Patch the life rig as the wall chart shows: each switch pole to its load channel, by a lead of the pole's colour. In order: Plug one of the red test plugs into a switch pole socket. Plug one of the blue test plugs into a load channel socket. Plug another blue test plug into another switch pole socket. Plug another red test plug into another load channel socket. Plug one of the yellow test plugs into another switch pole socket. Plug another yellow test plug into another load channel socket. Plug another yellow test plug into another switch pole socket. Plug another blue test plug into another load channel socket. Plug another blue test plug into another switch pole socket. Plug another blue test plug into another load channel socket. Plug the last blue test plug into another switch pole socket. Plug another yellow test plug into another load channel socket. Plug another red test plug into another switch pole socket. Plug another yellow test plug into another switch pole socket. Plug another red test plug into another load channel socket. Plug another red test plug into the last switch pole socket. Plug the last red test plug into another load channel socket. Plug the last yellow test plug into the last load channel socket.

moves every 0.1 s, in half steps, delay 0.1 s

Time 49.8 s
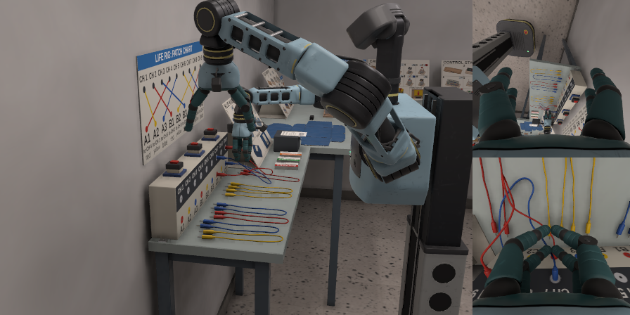C516 R509632678501600501475501403000t519492631i519506631m481507631r481493632e584574690 L493555508501598520400500505112t519566631i519434631m481434631r481566631e553534462

R501608496t500489500i500512500m500512500r500488500
R497580520t500491500i500509499m500509499r500491499
R494546531i500508499r500492499e486506497
R493522532t499500500i500502500m500501500r500498500e489500497
R496506524t500498500i500504500m500503500r500495500e493496499
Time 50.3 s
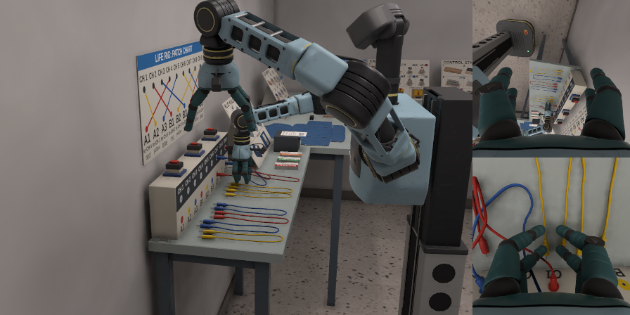C516 R508648681502600500475500403016t519484631i519516631m481515631r481485631e582577689 L493555508501598520400500505112t519566631i519434631m481434631r481566631e553534461

Rm500503500r500495500
Rr500495500
Rr500496500
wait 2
R503506500500502500500r500498501
R503514500499502499500r500499501
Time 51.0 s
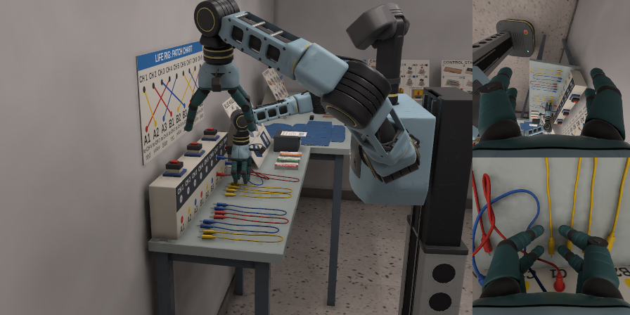C516 R507648682501600500475500403021t519482631i519519631m481518631r481480631e582577689 L493555508501598520400500505112t519566631i519434631m481434631r481566631e553534462

R503524500
R503528500
R503522500r500500501
hold
hold
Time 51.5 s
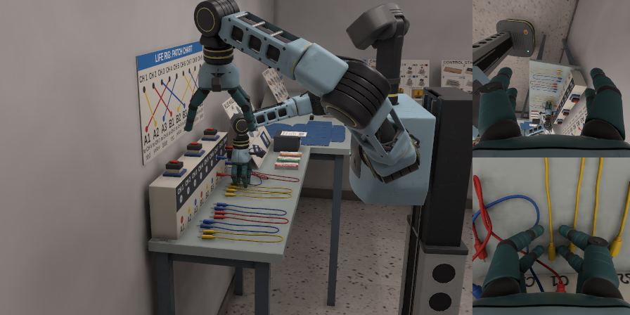C516 R507652682502600499475500403021t519482631i519519631m481518631r481481631e581578689 L493555508501598520400500505112t519566631i519434631m481434631r481566631e553534462

hold
hold
Rt500505500i500495500m500495500r500505500
hold
Rt500505500r500505500
Rt500503500i500496500m500496500r500505500
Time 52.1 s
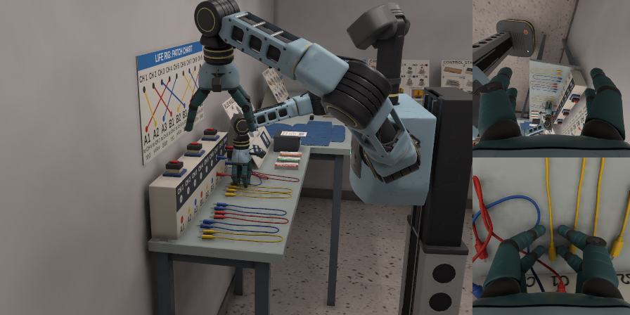C516 R507652682501600500475500403013t519486631i519515631m481515631r481484631e581578689 L493555508501598520400500505112t519566631i519434631m481434631r481566631e553534462

Rt500502499i500497499m500497499r500503499
Rt500508496i500488495m500488495r500512495
R504502499t500513494i500481491m500481491r500520491
R509492497t500517491i500475485m500473485r500527485
R521486493t500515492i500477486m500472484r500528484
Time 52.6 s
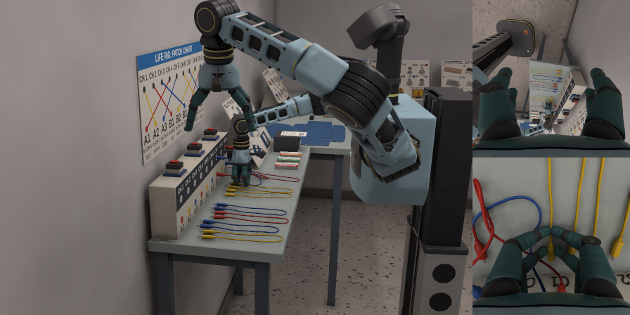C516 R508652682502600499475500403000t519493628i519506628m481511630r481488630e581578689 L493555508501598520400500505112t519566631i519434631m481434631r481566631e553534462

R537484489
R548470486
R551446486
R538412493
R518386504
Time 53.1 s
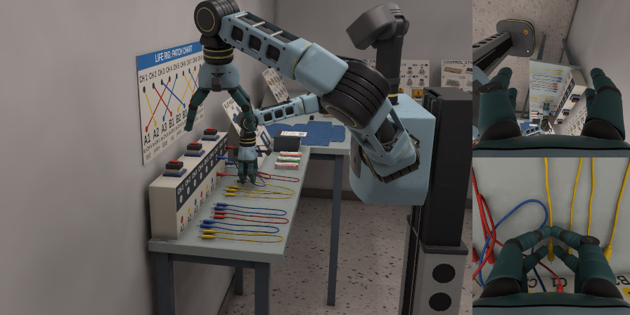C516 R514648681501600500475500403000t519494628i519505628m481510630r481488629e588577691 L493555508501598520400500505112t519566631i519434631m481434631r481566631e553534462

R491390534500498500500
R463422570500496500500
R451472590501494501500
R454524584501494501500
R466556562
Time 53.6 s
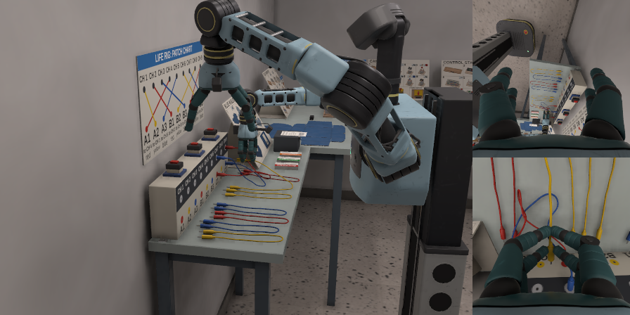C516 R511631691501600499477499403000t519494628i519505628m481510630r481488629e586575690 L493555508501598520400500505112t519566631i519434631m481434631r481566631e553534462

R478568535
R484558515e475506494
R483538506
R486520503
R490508501
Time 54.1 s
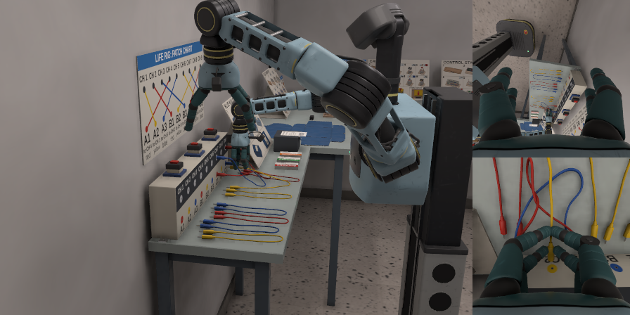C516 R506642697501600500478500402000t519494628i519505628m481510630r481488629e581576689 L493555508501598520400500505112t519566631i519434631m481434631r481566631e553534461

R497502500
hold
hold
hold
R493498499
R487498498
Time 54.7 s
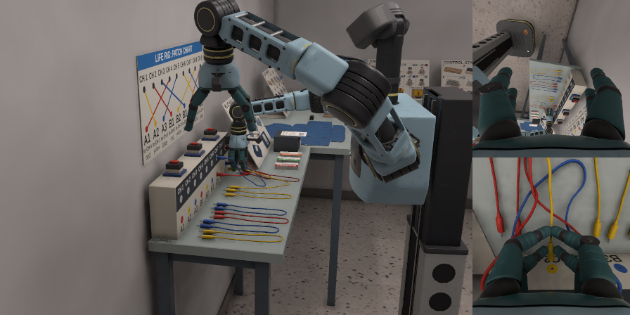C516 R505643698501600500478500402000t519494628i519505628m481510630r481488629e580576689 L493555508501598520400500505112t519566631i519434631m481434631r481566631e553534461

R482498498
R483498500
R484498501
R484498501
R484498504501500501500
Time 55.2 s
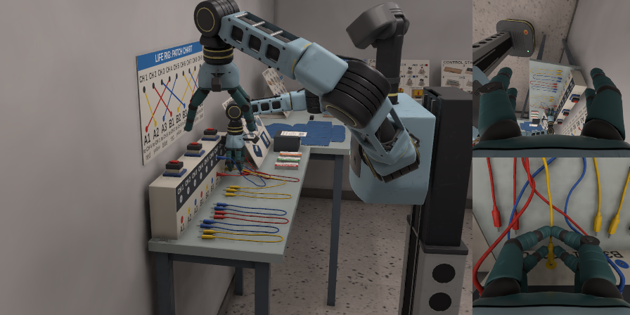C516 R501643698501600500478500402000t519494628i519505628m481510630r481488629e576577687 L493555508501598520400500505112t519566631i519434631m481434631r481566631e553534461

R483498503
R480500503
R482500504
R483498503
R483498503
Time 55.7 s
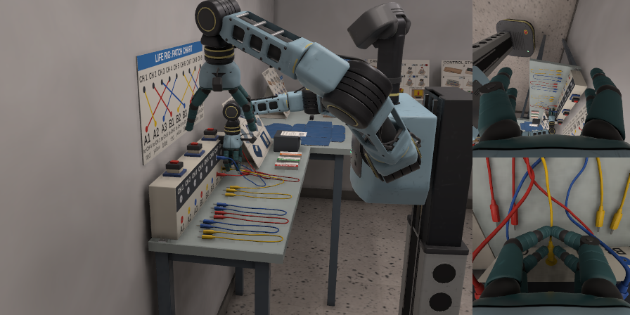C516 R499643699501600500478500402000t519494628i519505628m481510630r481488629e573577686 L494555508501598520400500505112t519566631i519434631m481434631r481566631e553534462

hold
hold
hold
R493500501
hold
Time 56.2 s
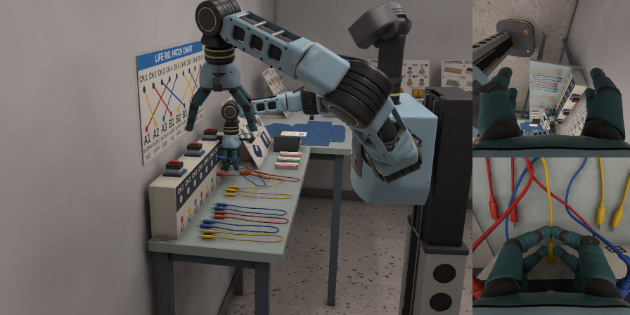C516 R498643699501600500478500402000t519494628i519505628m481510630r481488629e572577686 L494555508501598520400500505112t519566631i519434631m481434631r481566631e553533462

hold
R497498500t500512494i500481489m500475486r500525487
R501498499t500502499i500493496m500488494r500513494
Rt500491502i500508502m500503500r500499500
Rt500488503i500513503m500508501r500494501
Rt500489502i500514503m500509501r500493501
Rt500494501i500509502r500494501
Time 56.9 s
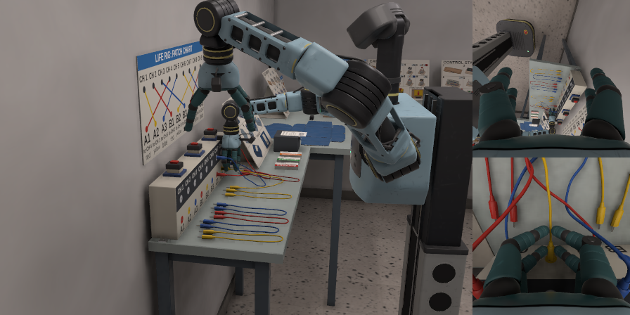C516 R498643699500600500478500402008t519487630i519510629m481513630r481486630e573577686 L493555508501598520400500505112t519566631i519434631m481434631r481566631e553534462

Ri500503501m500503501r500497501
R506494497
R511482497m500499500r500501500
R524468496m500499500r500501500
R552460488
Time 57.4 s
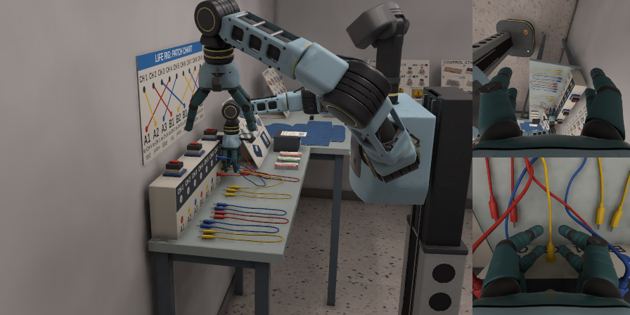C516 R499641698500600500478500402021t519481631i519518631m481519631r481481631e575576687 L493555508501598520400500505112t519566631i519434631m481434631r481566631e553534461

R578458479
R585450464499498499500
R573442445
R538452413497496497500
R505472383
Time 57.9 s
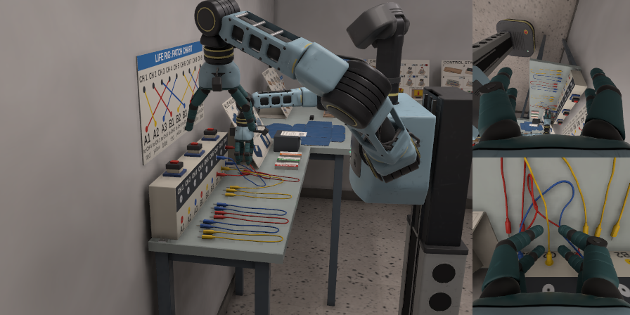C516 R512632692499600501479501402021t519481631i519518631m481519631r481481631e590574691 L494555508501598520400500505112t519566631i519434631m481434631r481566631e553534461

R483498363499496496500e458494491 Le500500503
R476520361499496496500e442496487
R480552394
R484578432499496499500
R482586470
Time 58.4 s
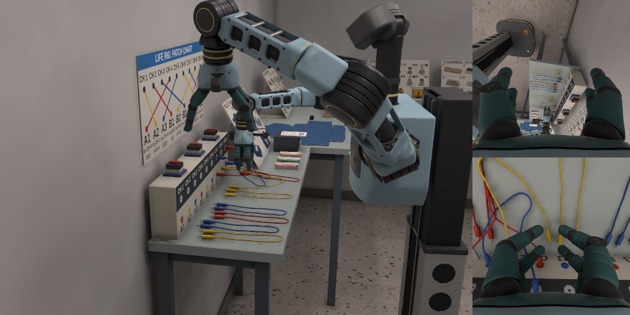C516 R509634668501600501481501402021t519481631i519518631m481519631r481481631e581575689 L493555507501598520400500505112t519566631i519434631m481434631r481566631e553534462

R475576491
R472552503499500501500
R473532504
R483514503
hold
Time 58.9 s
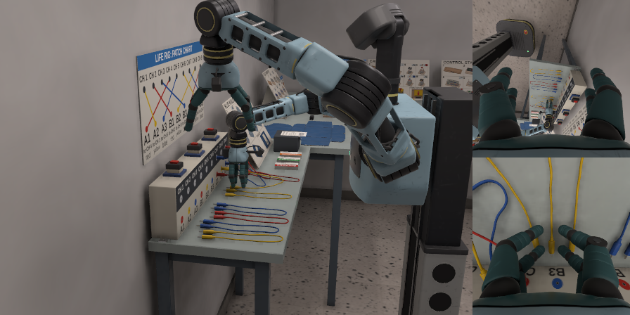C516 R504647666502600500482500402021t519481631i519518631m481519631r481481631e575577687 L493555508501598520400500505112t519566631i519434631m481434631r481566631e553534462

hold
hold
hold
hold
R500510500500502500500
R500522500
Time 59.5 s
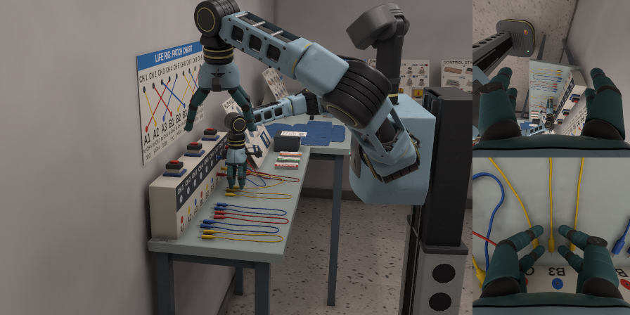C516 R503647666501600500482500402021t519481631i519518631m481519631r481481631e575578687 L493555508501598520400500505112t519566631i519434631m481434631r481566631e553534462

R500532500
R501532499500502500500
R501524499
Rt500504500i500495500m500495500r500505500
hold
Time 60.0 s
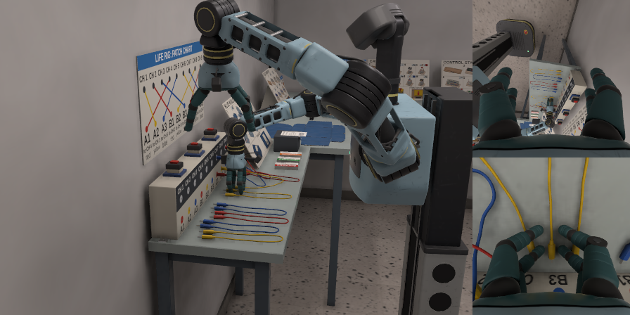C516 R503652666501600500481500402021t519481631i519518631m481518631r481482631e574579686 L493555508501598520400500505112t519566631i519434631m481434631r481566631e553533462

Rt500504500i500495500m500495500
Rt500504500i500496500m500496500r500505500
Rt500502500i500495499m500496499r500504499
Rt500508497i500486494m500486495r500514495
Rt500515493i500477487m500476488r500524488
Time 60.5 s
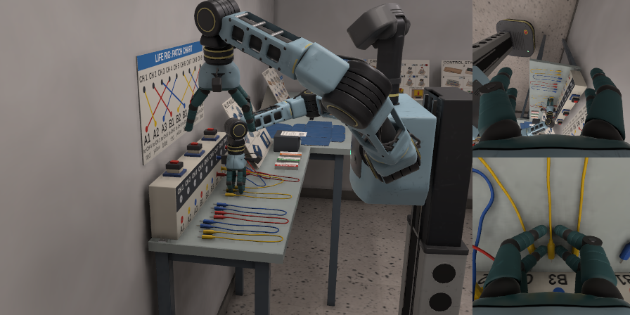C516 R502652666501600500480500402009t519487631i519512631m481513631r481486631e574579686 L493555507501598520400500505112t519566631i519434631m481434631r481566631e553534462

Rt500516492i500477486m500474486r500526486
R504504499t500513494i500481489r500525487
R504494501t500515492i500478486m500473484r500528484
R504484501m500472484
R503464500t500515492i500478486m500472483
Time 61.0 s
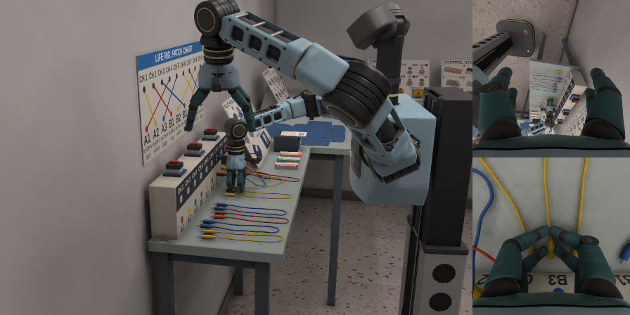C516 R503652666501600500481500402000t519492629i519504628m481511630r481489630e574579686 L493555508501598520400500505112t519566631i519434631m481434631r481566631e553534462

R503442497
R503414497e504474504
R501392501e507468501
R504374516e513464504
R505372537
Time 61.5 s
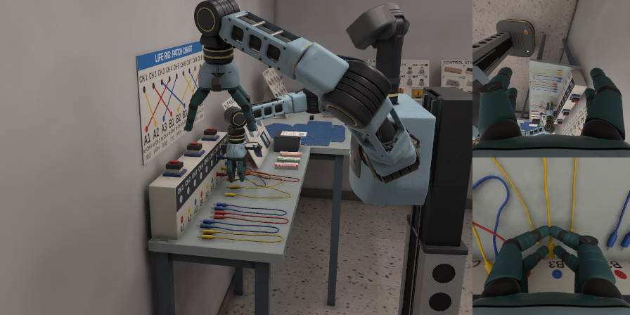C516 R503637666501600500481500402000t519492629i519503628m481511630r481489630e576574687 L493555508501598520400500505112t519566631i519434631m481434631r481566631e553534462

R511400576500502500500
R516438613
R520474632501504501500
R520494632r500528483
R513516605
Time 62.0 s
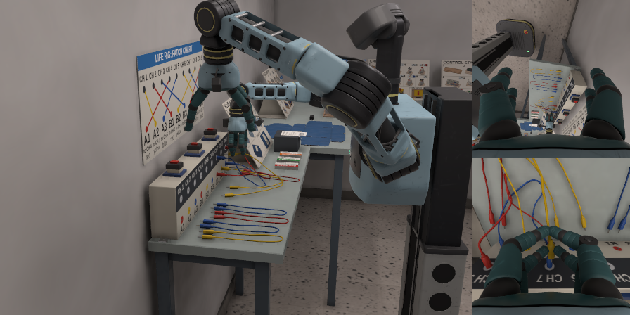C516 R505622685500600499479499402000t519492629i519503628m481511630r481489630e582572689 L493555508501598520400500505112t519566631i519434631m481434631r481566631e553534462

R506530575501502501500
R494530542
R487520521
R487508507
R493502501
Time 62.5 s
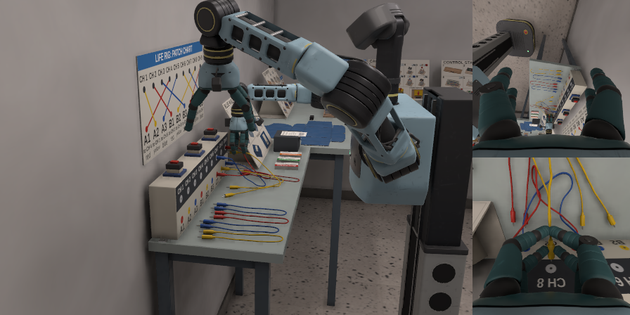C516 R505626697500600499478499402000t519492629i519503628m481511630r481489630e582573689 L493555508501598520400500505112t519566631i519434631m481434631r481566631e553534462

hold
hold
hold
R493498501
R484496501503500500500
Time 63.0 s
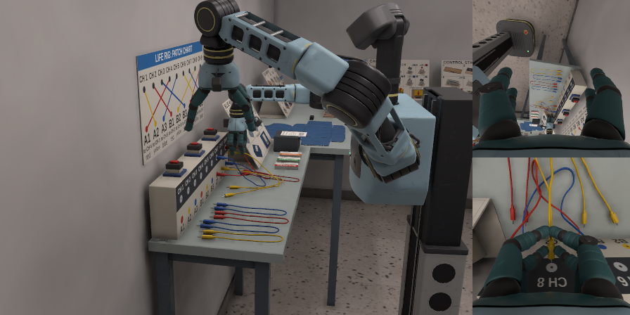C516 R504627698500600500478500402000t519492629i519503628m481511630r481489630e580573689 L493555508501598520400500505112t519566631i519434631m481434631r481566631e553534462

R480496503
R480498503
R483498503
R483498503
R486498503
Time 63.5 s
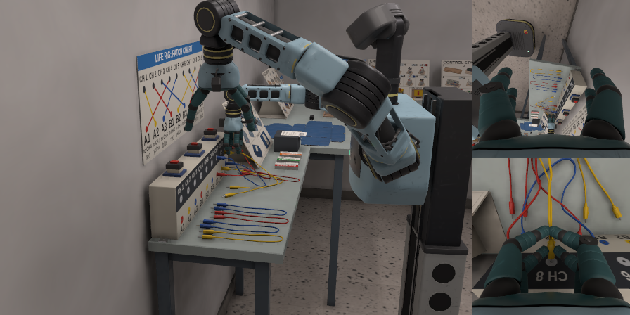C516 R500626699500600501478501402000t519492629i519503628m481511630r481489630e576573687 L493555508501598520400500505112t519566631i519434631m481434631r481566631e553533462

R483500503e476492490
R482502504
R482500504
R483500503
R483500503
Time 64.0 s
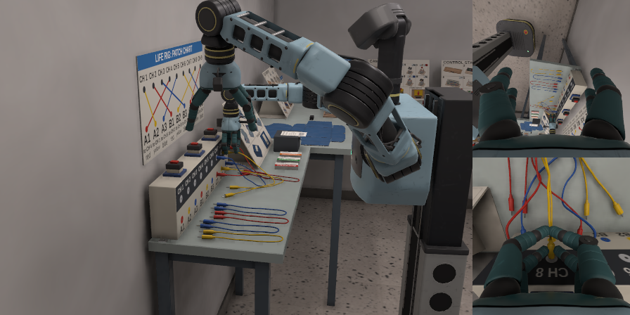C516 R498626699500600501478501402000t519492629i519503628m481511630r481489630e572572686 L494555507501598520400500505112t519566631i519434631m481434631r481566631e553533462

hold
hold
R491500503
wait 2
R497500500i500479487m500472484r500528484
R501498499t500509495i500487492m500479489r500520489
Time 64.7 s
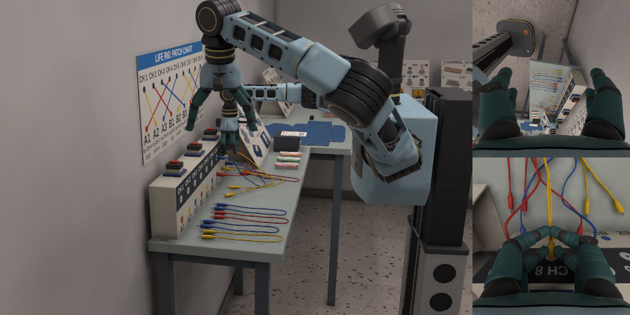C516 R497626699501600501478501402000t519492629i519503628m481511630r481489630e572572686 L494555507501598520400500505112t519566631i519434631m481434631r481566631e553533462

Rt500498500i500502500m500495497r500505497
Rt500491502i500514503m500506501r500494501
R500498500t500490502i500516503m500508501r500493501
Ri500514503m500508501r500493501
Ri500506502m500505501r500496501
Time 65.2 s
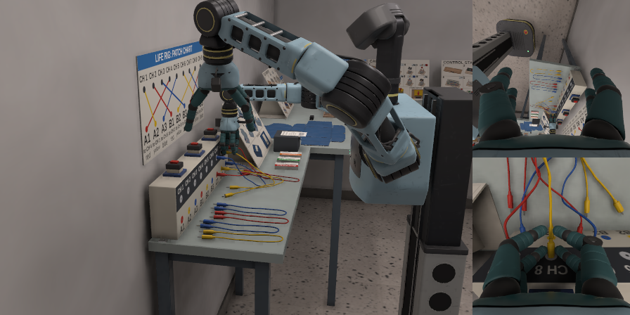C516 R496626699500600501478501402016t519483630i519515630m481516631r481484630e573572686 L493556508501598520400500505112t519566631i519434631m481434631r481566631e553533462

R506496497i500502501m500501501
R510484490500498500500
R513472479499494499500m500499500
R516468453499484499500r500501500
R518472424499474499500
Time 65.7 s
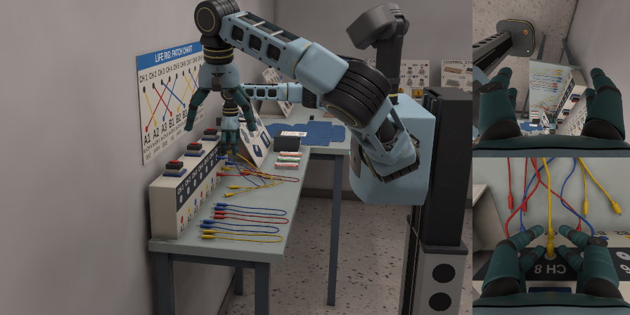C516 R498624697500600501480501402022t519481631i519519631m481519632r481481631e575571687 L493555508501598520400500505112t519566631i519434631m481434631r481566631e553533462

R518484396499464499500
R517492377499458499500
R514500366500452497500
R513508364500450497500e485494493
R512534376499446499500
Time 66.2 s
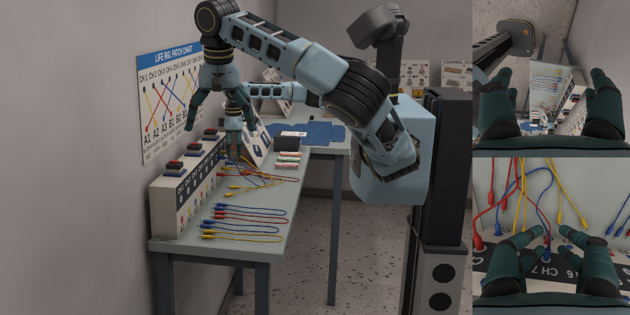C516 R501622676501600502507501400022t519481631i519519631m481518631r481482631e576571687 L493555508501598520400500505112t519566631i519434631m481434631r481566631e553533462

R511562397499442499500
R508590434497444497500
R505602465499450499500
R500598489497462500500
R501586499499470501500
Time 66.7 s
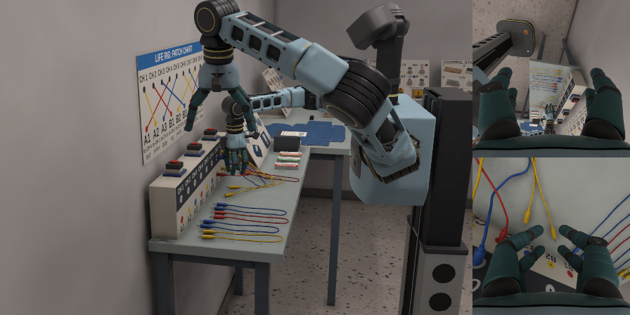C516 R502636659502600502543501410022t519481631i519519631m481518631r481482631e572575686 L493555508501598520400500505112t519566631i519434631m481434631r481566631e553534462

R501564501499478501500
R501542501500486500500
R501522501500492500500
hold
hold
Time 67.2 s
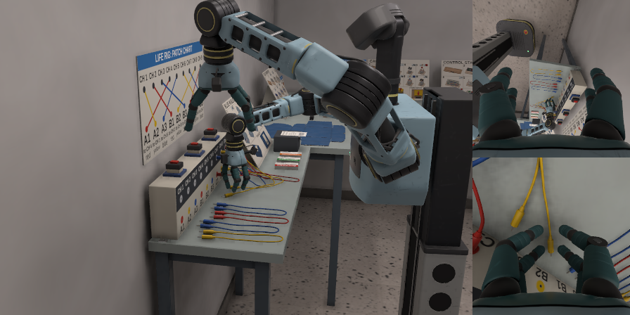C516 R501647659502600501554500416022t519481631i519519631m481518631r481482631e571578685 L493555508501598520400500505112t519566631i519434631m481434631r481566631e553534462

hold
hold
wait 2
R500508500
R500518500499500501500
R500528500
